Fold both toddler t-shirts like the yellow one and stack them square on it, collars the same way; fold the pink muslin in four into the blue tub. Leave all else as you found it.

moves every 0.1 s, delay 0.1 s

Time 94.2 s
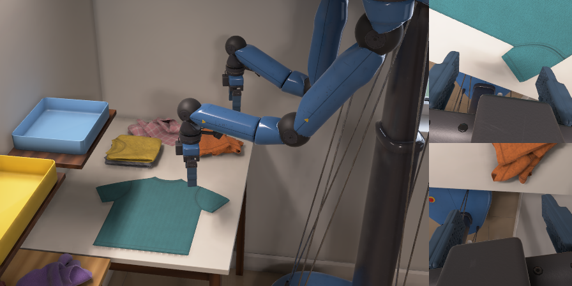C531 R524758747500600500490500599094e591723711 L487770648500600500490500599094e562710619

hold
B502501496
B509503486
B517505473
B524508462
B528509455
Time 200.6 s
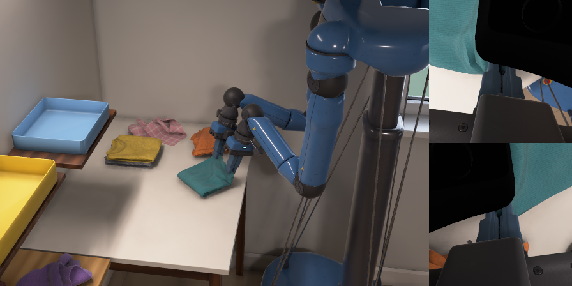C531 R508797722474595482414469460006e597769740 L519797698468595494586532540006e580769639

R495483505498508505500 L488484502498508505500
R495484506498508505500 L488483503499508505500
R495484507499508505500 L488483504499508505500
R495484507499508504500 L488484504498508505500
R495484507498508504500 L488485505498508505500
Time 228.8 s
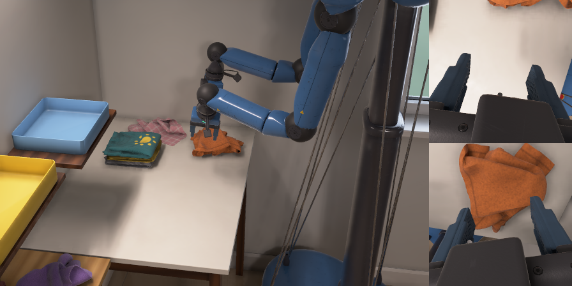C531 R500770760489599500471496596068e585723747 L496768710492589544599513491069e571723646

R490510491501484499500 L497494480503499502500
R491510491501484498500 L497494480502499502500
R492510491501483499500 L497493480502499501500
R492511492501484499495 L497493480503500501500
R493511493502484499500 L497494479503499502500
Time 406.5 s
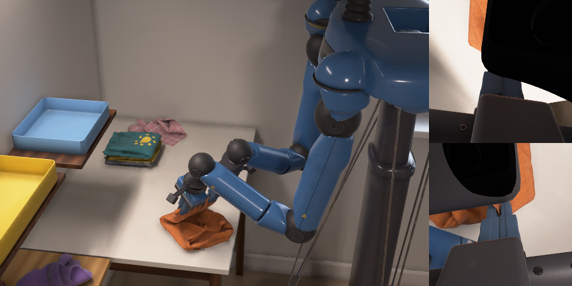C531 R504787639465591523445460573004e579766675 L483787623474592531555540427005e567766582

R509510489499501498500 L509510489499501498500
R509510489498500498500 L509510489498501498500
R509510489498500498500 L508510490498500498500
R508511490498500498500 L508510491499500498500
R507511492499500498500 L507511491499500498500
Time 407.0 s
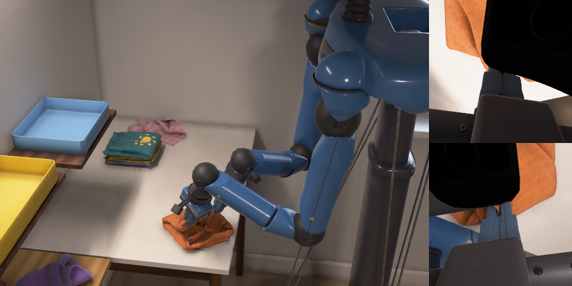C531 R508793634468592521445464575004e579767675 L487793618478593529556536425005e571767580

R506510493499500498500 L506511492498500498500
R505509493498500498500 L506510493
R505509494 L505509494498500499500
R505509494499500499500 L504509495
R504509495499501498500 L504509495499500499500
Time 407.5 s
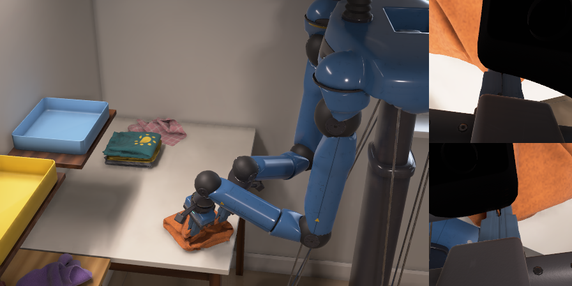C531 R511798630471594519444467576004e580767675 L490798614480595526556533424005e575767579

R502507496 L503508496499500499500
R501505497499500499500 L501505498
R501503499 L501502499
hold
L500500500
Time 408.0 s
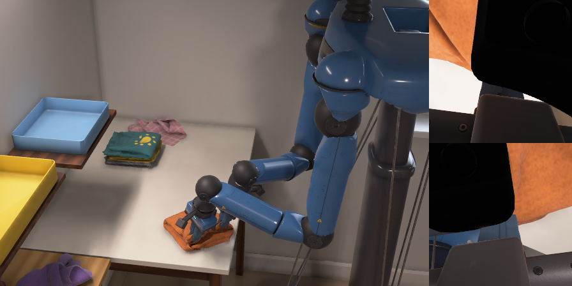C531 R512802628473595518443469576004e580767675 L491801612481595525557531424005e577768579

hold
hold
R500502499 L500502499
R501504499501500500500 L500504499499500500500
R501504499 L501505499
R501504498500500500510 L501504499500500500505
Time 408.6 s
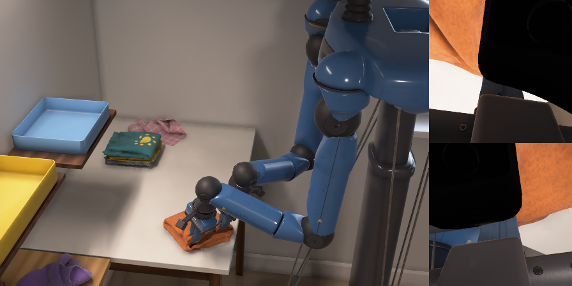C531 R513803628473594519443469576004e580767675 L491803612481595524557531424005e577768578

R501503499499500499506 L501502499499500499500
R500501500499500499521 L501501500499500499519
R500499500499500499500 L500499500498500499500
R501498499498500499517 L500498499498500498512
R502499497497500498500 L502499498498500498500
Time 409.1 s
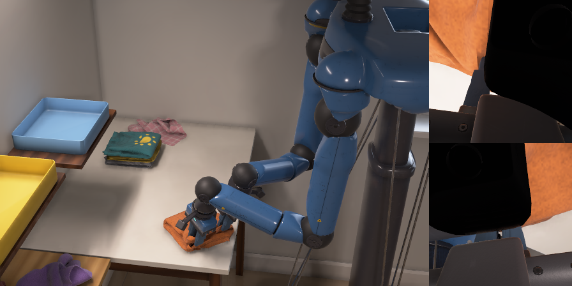C531 R513803628475595517443471577009e580767675 L491803612483596522557528423027e576768579

R503500496497500497515 L504500496497500498500
R505500493497500497500 L506500493497500497500
R508500490497500497500 L507500490497500497500
R509500488497500497500 L508500488497500497500
R508500489497500497503 L508500489497500497503
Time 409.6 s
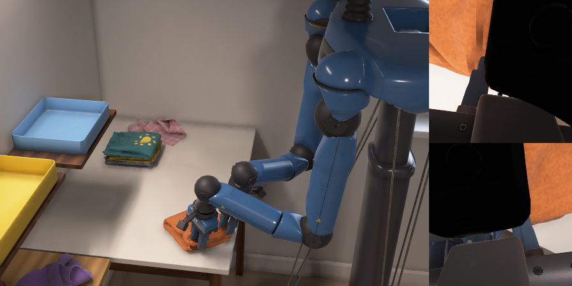C531 R516803624480597512442478578027e580767674 L494804608488598517558521422027e576768579

R506500492497500497500 L506500492497501497500
R504500495498500498509 L504499495498501497512
R501497498 L501497498499500499500
R500495500500500501509 L500495500500500501520
R499492501 L500493501501500501500
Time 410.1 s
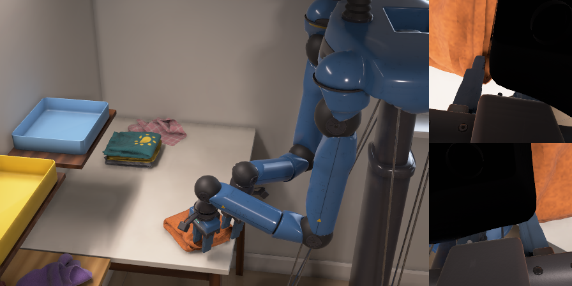C531 R518803620483598508441483579045e579766673 L497803605492599514559516421045e576768579

R499491502501500502504 L499491502501500501505
R499491502 L498491502501500501500
R499493502 L499493502
L499496501
hold
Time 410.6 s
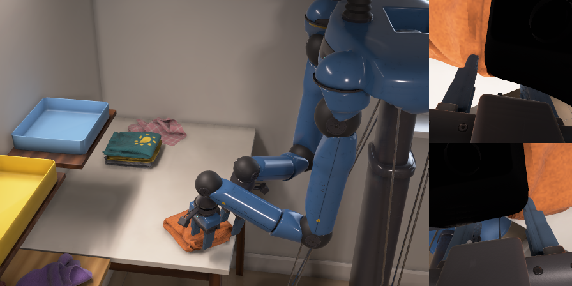C531 R517799621481598509441481579052e579766673 L496799606490598515558518421052e575768579

hold
hold
R498501502500500500504 L499501502500500499504
R496502503499500499510 L497503503500500499510
R495504504 L496505504500500498500
R495506504499500498500 L496507504
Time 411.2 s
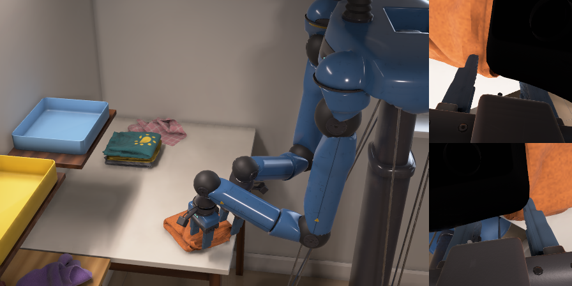C531 R516799622482598508441482579061e579766673 L495800607491598515559517421052e573767579

R497508503499500498500 L496507503499500498500
R498508502 L498508502
R500509501500501499500 L499509501
R500510501500501498500 L500510501
R500509501 L500509501499500500500
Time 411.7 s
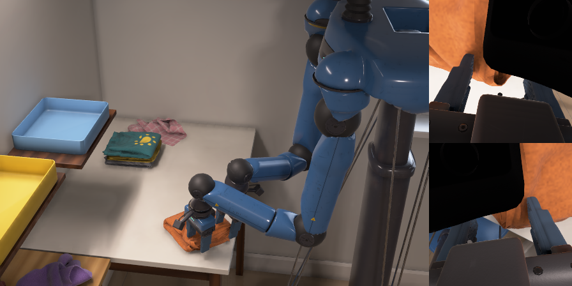C531 R515804624484598508441484579062e579766674 L494804608494599515559515421062e572767580

R500507500 L500507500
L500503500
R500501500
hold
hold
hold
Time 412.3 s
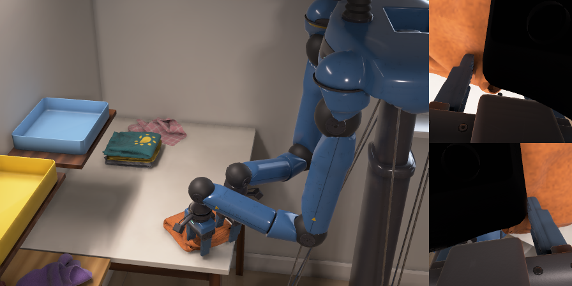C531 R515807624485599508441485580062e579766674 L494807608494599514559514421062e572767580

L500501500
R500501500
R500502500 L500501500
L500502500
L500502501
R500501501 L500502501
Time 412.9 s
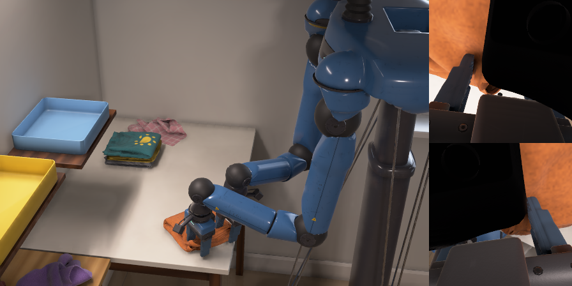C531 R515807624485599508441485580062e579766674 L494808608494599514559515421062e572767580

L500502500
R500501500 L500502500
R499502500 L500503500
R499502500 L500503500
R500501500
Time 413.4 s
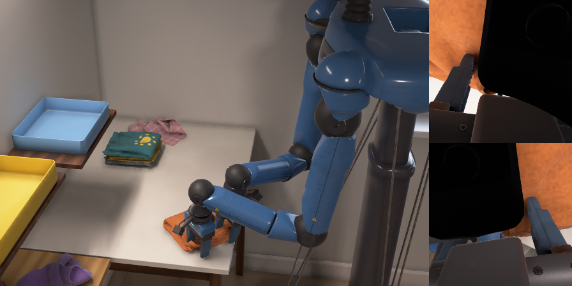C531 R515808624485599508441485580062e579766674 L493809608494599514559515421062e572767580

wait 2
L500502500
R499501500
R499502500
L500503501
R500501500
R500502500
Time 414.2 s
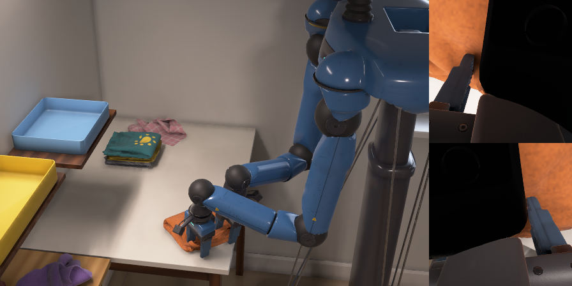C531 R515809624485599508441485580062e579766674 L493809608494599513559514420062e572767580

L500502500
hold
R499503500500500500490 L500503500501499499493
R500503500500500500490
R500502500500500500490
R499502501
R499502501500500500494 L500502501500500500492
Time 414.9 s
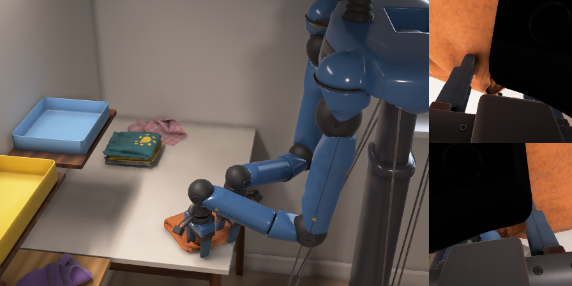C531 R515809624485599507441485580052e579766674 L494809608495599513560514421055e572767580

hold
hold
L500502500
R499503500500500500490 L500503500500500500490
R499503501500500500490 L500503500500500500490
